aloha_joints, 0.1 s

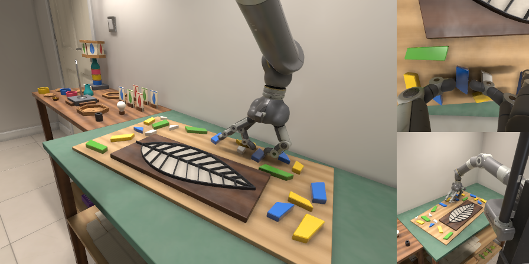R joints -13 79 7 51 -23 61 -122, 737 213 37, -3 3 -100, -56 82 4, 28, tips 0 -27 158, 30 125 157, 0 24 160, -30 125 157. Torso joints 890. Base. Camera 356 -275 339, 31 87 -39, 95 -31 6
[-0.230, 1.374, 0.131, 0.891, -0.397, 1.057, -2.127, 0.18, 0.000, -0.027, 0.158, 0.030, 0.125, 0.157, 0.000, 0.024, 0.160, -0.030, 0.125, 0.157, 0.890, 0.000, 0.000, 0.000]

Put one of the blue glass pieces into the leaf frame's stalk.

[-0.230, 1.392, 0.132, 0.880, -0.395, 1.045, -2.122, 0.18, 0.000, -0.026, 0.158, 0.030, 0.124, 0.157, 0.000, 0.024, 0.160, -0.030, 0.124, 0.157, 0.890, 0.000, 0.000, 0.000]
